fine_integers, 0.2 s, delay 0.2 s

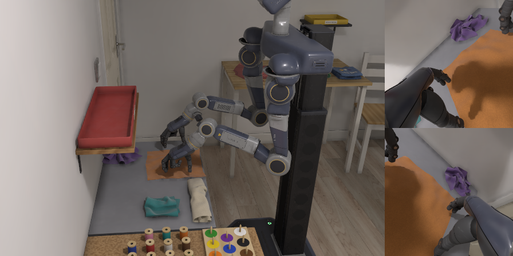R 438 -134 41, 4 0 -100, 99 10 4, 84, tips 15 -3 125, 24 96 126, 6 98 125, -10 40 66, -22 39 59. L 440 83 40, 4 0 -100, -99 11 -4, 83, tips 15 2 125, 24 -95 125, 6 -96 125, -10 -40 66, -22 -39 59. Base. Camera 524 1514 942, -9 -89 -44, -100 10 0
43789,-13445,4096,20928,23078,456,8423,1495,-254,12469,2399,9559,12558,619,9779,12543,-1009,4009,6615,-2154,3859,5943,43953,8295,4020,-20756,23204,-492,8287,1518,244,12467,2377,-9450,12546,583,-9636,12528,-997,-4034,6622,-2166,-3917,5941,0,0,0

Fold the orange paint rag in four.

44010,-13362,3470,20921,23073,473,6786,1512,655,12483,2394,8835,12555,616,8906,12542,-1013,4011,6609,-2125,3864,5943,44200,8181,3430,-20754,23203,-489,6920,1517,-435,12462,2375,-8682,12544,630,-8876,12523,-1010,-3965,6607,-2166,-3920,5941,1,2,-1
